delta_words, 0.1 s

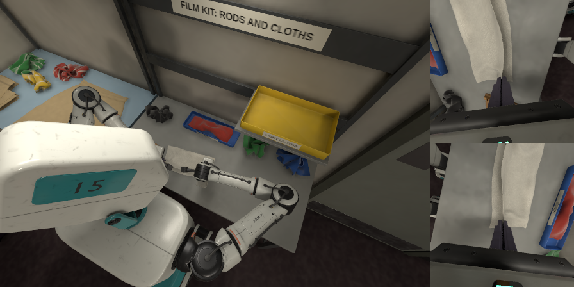R -50 944 363, 1 94 35, 28 -34 90, 2. L -287 943 428, -3 93 37, -28 35 -90, 2. Base. Camera 973, -1 87 49, 100 1 0

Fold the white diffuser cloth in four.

R right 0 open 10 L right 0 tipnear 1 open 8 B500500500
